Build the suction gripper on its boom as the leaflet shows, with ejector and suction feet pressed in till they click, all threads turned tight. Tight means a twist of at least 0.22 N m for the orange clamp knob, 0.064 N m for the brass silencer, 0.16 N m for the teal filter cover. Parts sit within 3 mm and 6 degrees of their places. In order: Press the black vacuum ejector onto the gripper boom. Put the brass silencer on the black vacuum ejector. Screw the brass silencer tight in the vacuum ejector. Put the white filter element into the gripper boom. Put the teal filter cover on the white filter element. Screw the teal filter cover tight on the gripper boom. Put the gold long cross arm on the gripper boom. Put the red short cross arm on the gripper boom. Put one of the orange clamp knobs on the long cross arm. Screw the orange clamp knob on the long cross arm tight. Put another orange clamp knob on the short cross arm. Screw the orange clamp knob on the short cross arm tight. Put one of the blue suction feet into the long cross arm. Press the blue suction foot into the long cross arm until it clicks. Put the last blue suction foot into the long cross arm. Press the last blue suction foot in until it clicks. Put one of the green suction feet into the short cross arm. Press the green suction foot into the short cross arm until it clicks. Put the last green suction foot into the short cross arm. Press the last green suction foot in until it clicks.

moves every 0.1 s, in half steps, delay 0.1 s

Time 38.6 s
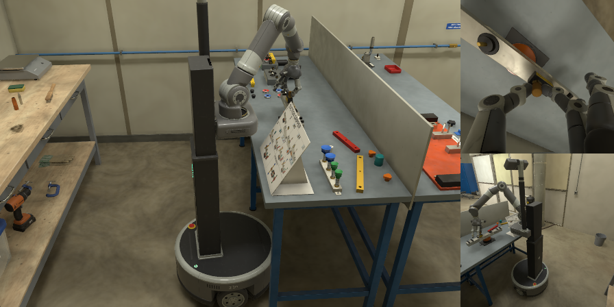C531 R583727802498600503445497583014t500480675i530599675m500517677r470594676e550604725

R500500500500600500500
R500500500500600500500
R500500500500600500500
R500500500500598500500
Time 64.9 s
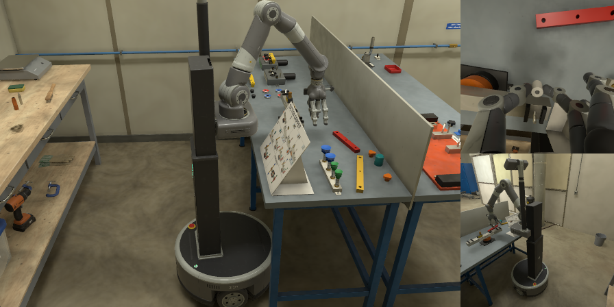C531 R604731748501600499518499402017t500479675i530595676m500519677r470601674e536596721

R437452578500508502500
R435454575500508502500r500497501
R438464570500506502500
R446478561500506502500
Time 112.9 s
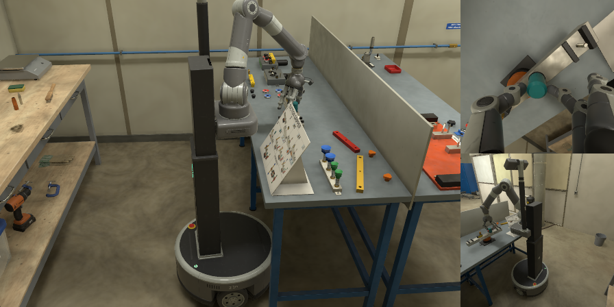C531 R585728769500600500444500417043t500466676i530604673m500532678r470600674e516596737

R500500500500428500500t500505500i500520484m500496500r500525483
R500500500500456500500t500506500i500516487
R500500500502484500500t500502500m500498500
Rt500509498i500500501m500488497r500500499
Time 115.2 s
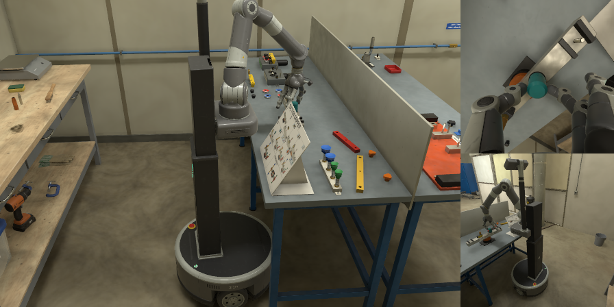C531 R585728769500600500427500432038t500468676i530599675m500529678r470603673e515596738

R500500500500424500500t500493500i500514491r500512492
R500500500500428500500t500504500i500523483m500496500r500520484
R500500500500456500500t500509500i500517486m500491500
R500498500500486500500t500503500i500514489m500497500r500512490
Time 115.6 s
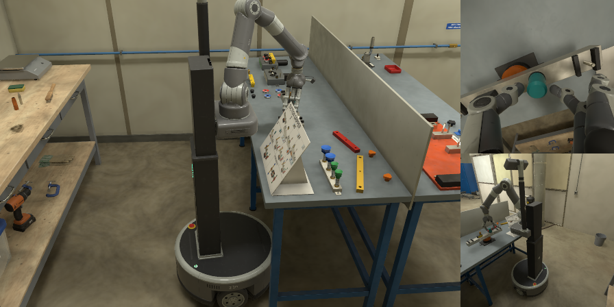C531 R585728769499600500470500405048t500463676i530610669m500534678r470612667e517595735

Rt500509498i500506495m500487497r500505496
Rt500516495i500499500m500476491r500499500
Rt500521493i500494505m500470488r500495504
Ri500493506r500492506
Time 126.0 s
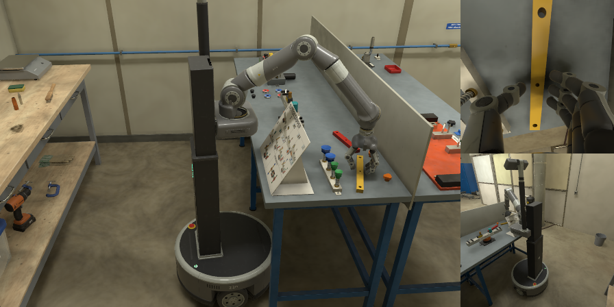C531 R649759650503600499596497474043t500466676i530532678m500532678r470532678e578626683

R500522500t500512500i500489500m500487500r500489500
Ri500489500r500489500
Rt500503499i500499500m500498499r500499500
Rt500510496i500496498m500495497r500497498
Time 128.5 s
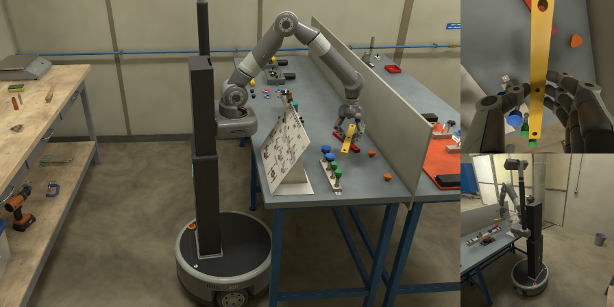C531 R637732681506600498592494461024t500476674i530523677m500523677r470523677e558605701

R462452605500512502500
R462452605500510502500
R462452605502510502500
R462452603502512500500
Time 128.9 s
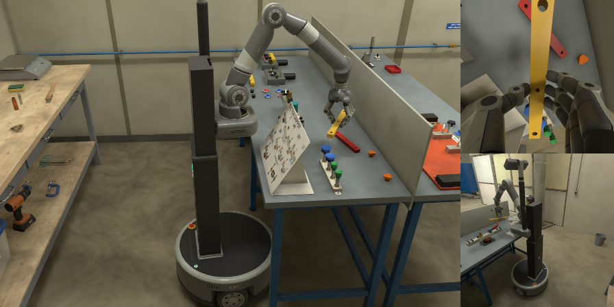C531 R628722705505600498588495453024t500476674i530523677m500523677r470523677e545598709

R462454605500512500500
R462454605500512502500
R462454605502512502500
R462458605502512500500
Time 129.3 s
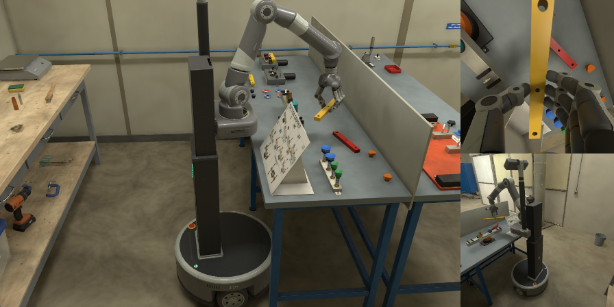C531 R620712728505600497583495445024t500476674i530523677m500523677r470523677e534593713

R462462607502514500500
R461470611500518502500
R461478611500520502500
R459484610502520500500e487506536
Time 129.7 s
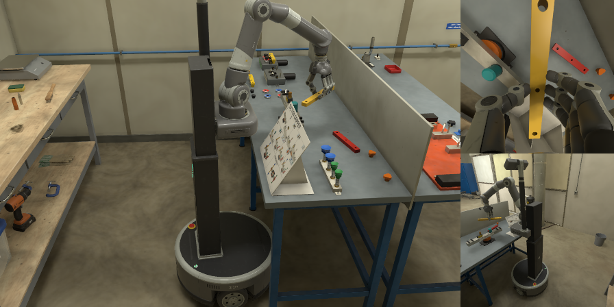C531 R610705755504600497575495434024t500476674i530523677m500523677r470523677e527592719

R459492610502524500500
R459500612500526500500
R460508613500528500500
R459516610502530500500
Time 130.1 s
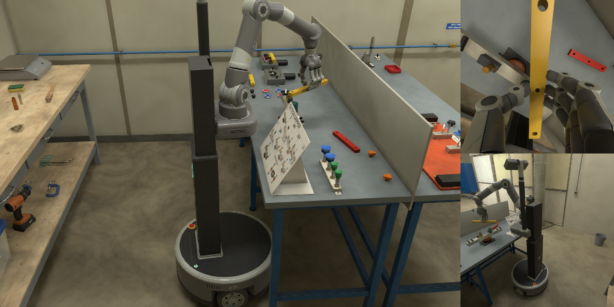C531 R602704777503600496562495422024t500476674i530523677m500523677r470523677e526594726

R459522608502530500500
R462526607502532500500
R462528607502532498500t500525490r500486496
R460528606500532498500
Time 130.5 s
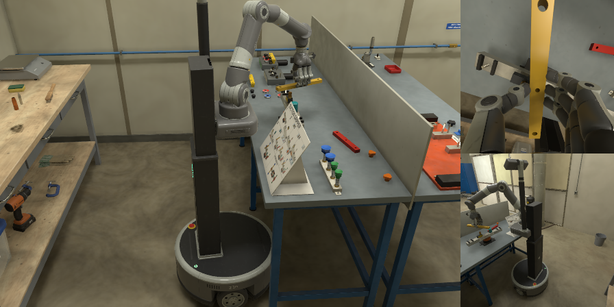C531 R592711804502600495538495408024t500476674i530523677m500523677r470523677e527602743

R459528608500534500500
R462528607502532500500
R465530597502530498500
R468530584502526498500
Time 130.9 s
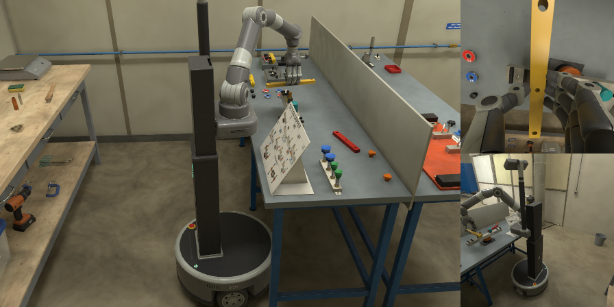C531 R585717825501600494517494402024t500476675i530523677m500523677r470523677e526610755

R480536553502516500500
R494538521502506500500
R502522500
R501502496
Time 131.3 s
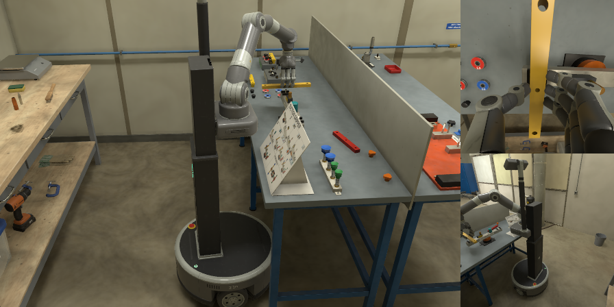C531 R581726835501600494506494400024t500476675i530523677m500523677r470523677e526619765

hold
hold
hold
hold
hold
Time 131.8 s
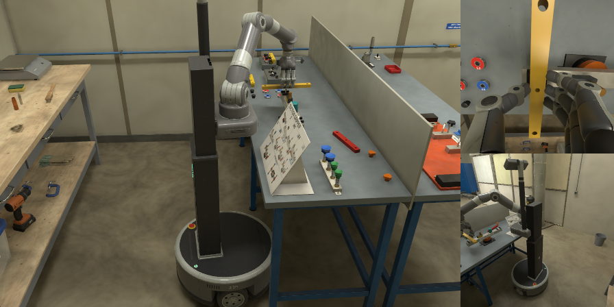C531 R581726835501600495507495400024t500476675i530523677m500523677r470523677e526619765

R500498498
Rm500485496r500485495
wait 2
R498498498
R498500498
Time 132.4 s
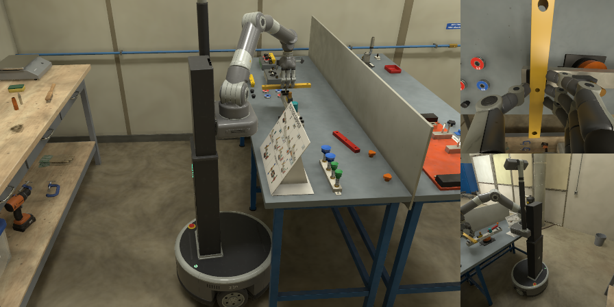C531 R581726835501600495507495400024t500476675i530523677m500523678r470523677e526619765

R498500498
R500500500500500502500
R500502500
R500506498
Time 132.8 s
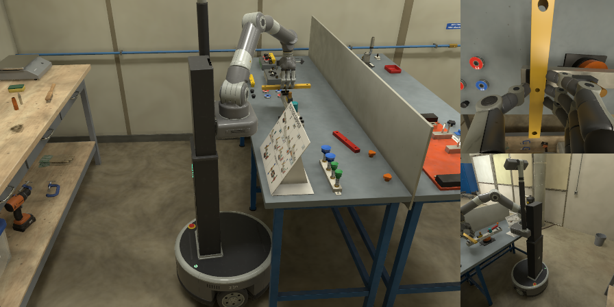C531 R581727834500600495507495400024t500476675i530523677m500523678r470523677e526619765

R498508498
R498506500
R500506500
R500508500
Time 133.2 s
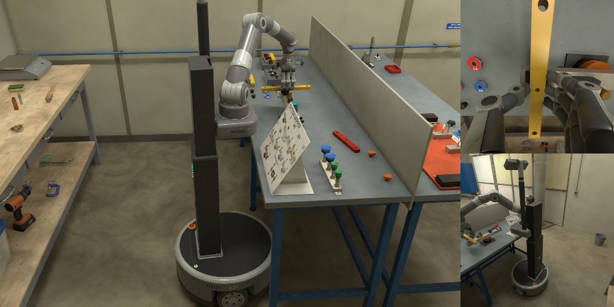C531 R581729834500600495507495400024t500476675i530523677m500523678r470523677e527620766

R500508498
R498506498
R498506500
R500508500
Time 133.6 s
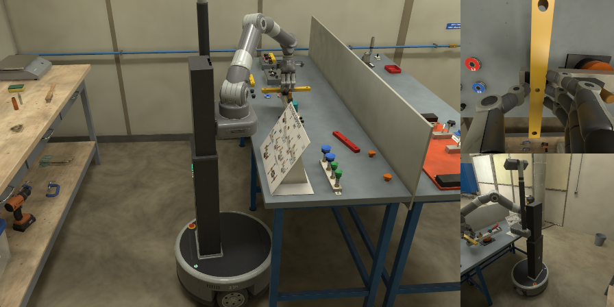C531 R581732834500600495507495400024t500476675i530523677m500523678r470523677e527620766

R500508500
R500506498
R500504498
hold
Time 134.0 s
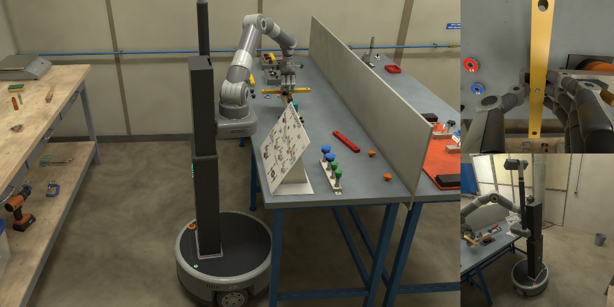C531 R581733834500600495507495400024t500476675i530523677m500523678r470523677e527621767

hold
R500498500
hold
hold
hold
R500496500
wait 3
R500502498t500517493i500490497m500490497r500490496
R500504498t500505498i500497499m500497499r500497499
Rt500499500i500501500m500501500r500501500
Rt500498500i500503500m500503500r500502500
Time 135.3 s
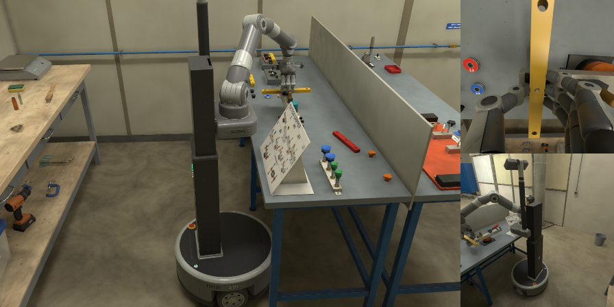C531 R581734834500600495507495400025t500475675i530523677m500523678r470523677e527621767

R498504498t500497500i500504500m500504500r500504500
Rt500496500i500504500m500506500r500505500
Rt500493501i500504501m500508501r500506501
R500500500t500493501i500503501m500508501r500505501
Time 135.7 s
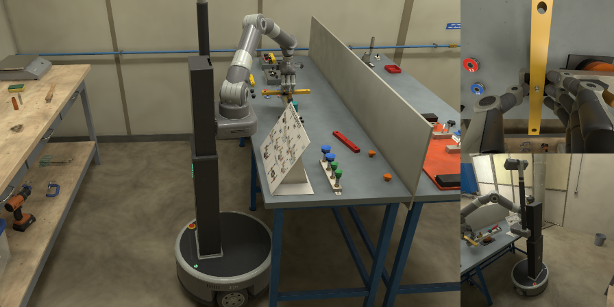C531 R581734834500600495507495400032t500472675i530528677m500527677r470527677e527621767

R500478500t500493501m500503500
R503452496i500502500
R517438483500492500500t500499500m500499500
R539444467500480500500i500502500m500500501r500501500
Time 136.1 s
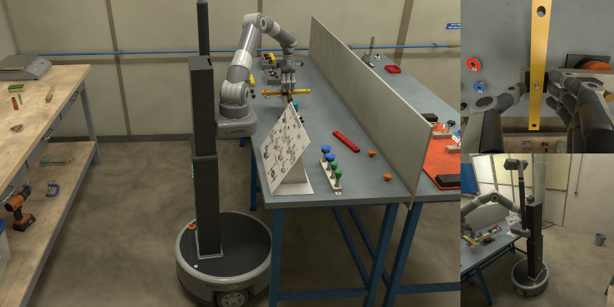C531 R581727834500600495508495400043t500465676i530530678m500532678r470531678e527618764

R565474447500468500500
R582506432502460500500
R587522425502456502500
R588522423500456500500m500500499
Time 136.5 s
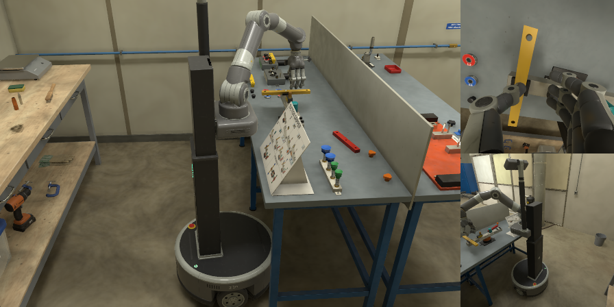C531 R594723823501600496529496404043t500465676i530531678m500532679r470531678e532615758

R586522423500456500500
R580522419502456500500
R577522413502456500500
R572522410502456500500
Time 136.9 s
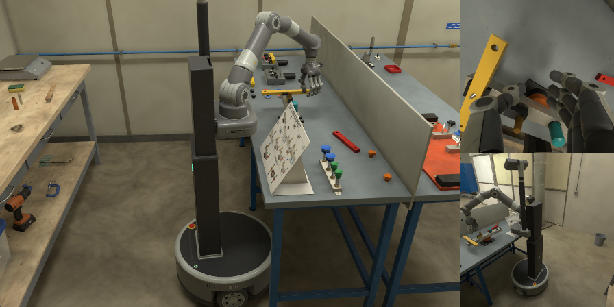C531 R615728804502600497563497423043t500465676i530532678m500532678r470532678e547615748

R566524407502458500500
R559526401500460500500
R554526396500460500500
R548524395502462500500
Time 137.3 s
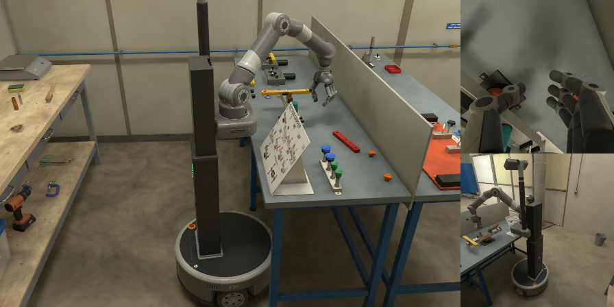C531 R628733785502600498583498444043t500465676i530532678m500532678r470532678e554615741

R542524394502462502500
R541524392500462502500
R539526391500464500500
R539526391500464500500
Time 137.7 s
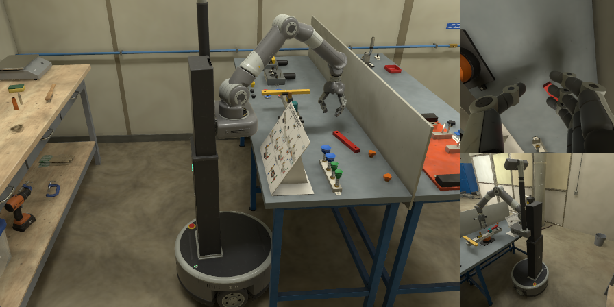C531 R638739762501600500596499471043t500465676i530532678m500532678r470532678e562615729

R539526391500464502500
R539526391500464502500
R537526391500464500500
R539524391500464500500
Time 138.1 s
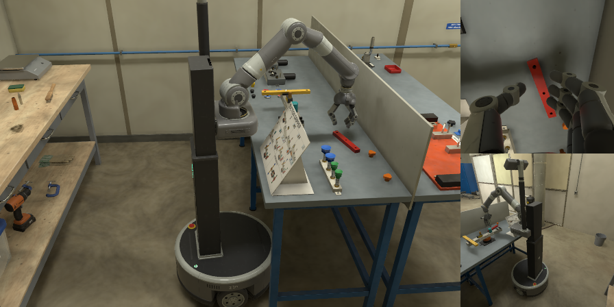C531 R646745738500600500600500499043t500465676i530532678m500532678r470532678e570618716

R538524395500464500500
R535524403500466500500
R524524429500476500500
R514520458500486498500
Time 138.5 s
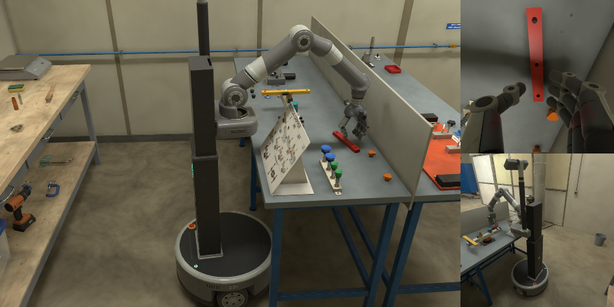C531 R655750715499600500596501526043t500465676i530532678m500532678r470532678e576623703

R507514483
hold
hold
hold
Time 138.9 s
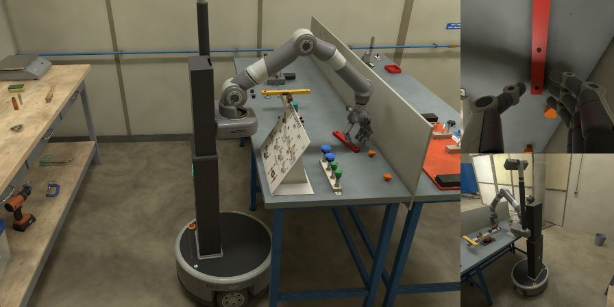C531 R657753709500600500595500532043t500465676i530532678m500532678r470532678e578625699

hold
hold
R500500502
hold
hold
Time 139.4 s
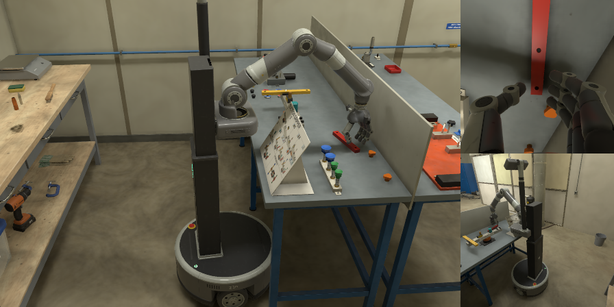C531 R657753709500600500595500532043t500465676i530532678m500532678r470532678e578625700

hold
R500520500
R498542500
R498548500
R500538500t500504500i500496500m500496500r500495500
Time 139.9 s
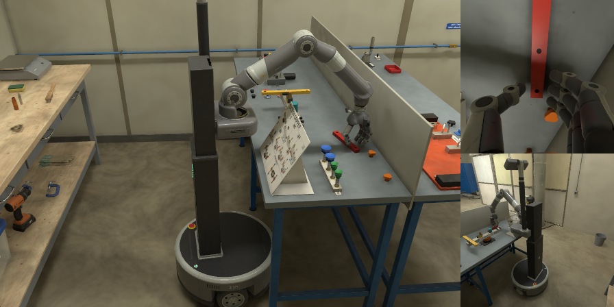C531 R656760709500600500595500532043t500465676i530532678m500532678r470532678e581628700

R500522500t500512500i500488500m500489500r500488500
R500506500500498500500m500489500
Rt500503500i500499500m500499500r500498500
Rt500510496i500496498m500497499r500495498
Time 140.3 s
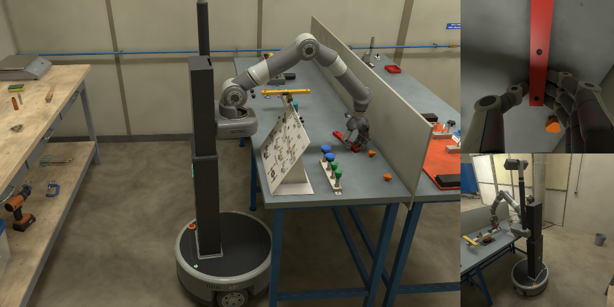C531 R657763709500600500594500533028t500473676i530524678m500524678r470523679e582630700

Rt500520492i500490496m500491497r500490496
Rt500525489i500486495m500487496r500486495
Rt500524489i500486495m500488495
Rt500526489i500484495m500485495r500484494
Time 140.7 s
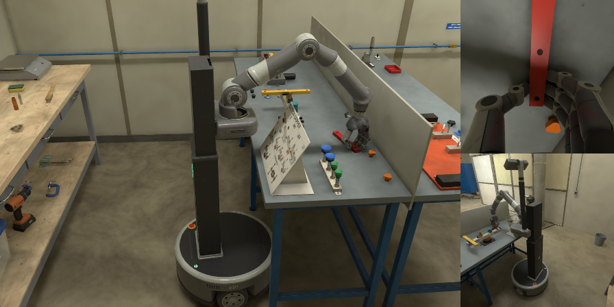C531 R656764709500600500594500533024t500476675i530524678m500523678r470523678e582630700

R500494500r500483494
R498476502
R493456503500496500500
R477438514500486500500
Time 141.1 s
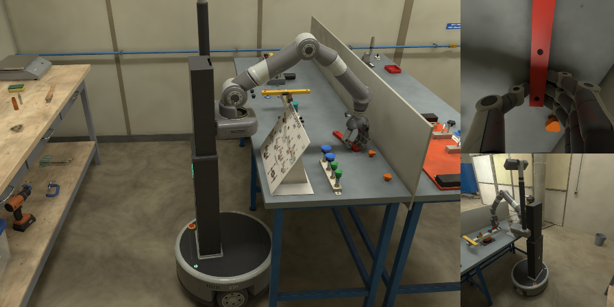C531 R656760709500600500594500533024t500476675i530523678m500523677r470522677e580627700

R456426526502474500500
R442418536502462500500
R434414536504458501500t500525489m500486495r500485495
R431414540504456501500
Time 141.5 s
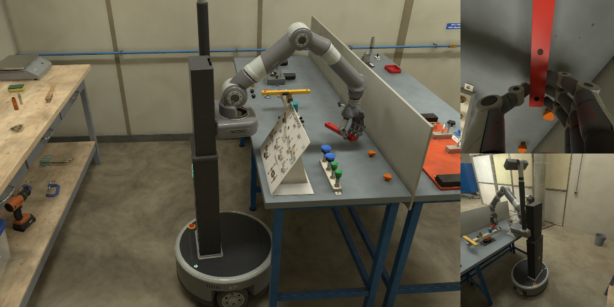C531 R646744716501600501584499554024t500476675i530523678m500523677r470522677e567612700

R431414540504456503500
R431416542504454503500
R429422544504450503500
R420434548503442505500
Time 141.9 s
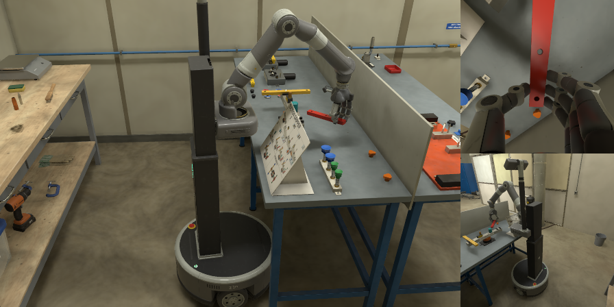C531 R631726725501600503561497579024t500476675i530523678m500523677r470522677e550600699

R415446551503436505500
R415464551503432505500
R419484550503434507500
R440512538503448507500
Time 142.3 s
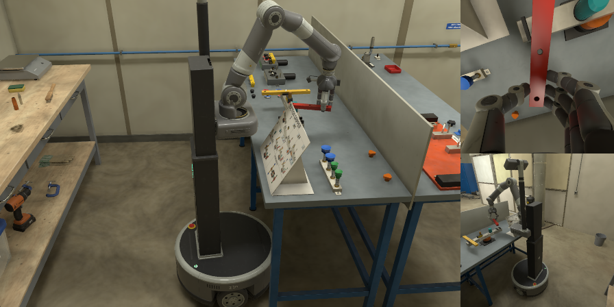C531 R612716736499600504516496599024t500476675i530523678m500523677r470522677e537593699

R461538525501466504500
R481548513501484504500
R493542505
R498524500502498502500
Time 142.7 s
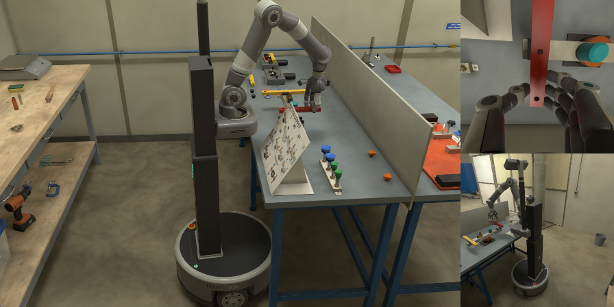C531 R605723740496600504494496600024t500476675i530523678m500523677r470522677e539594700

hold
hold
hold
hold
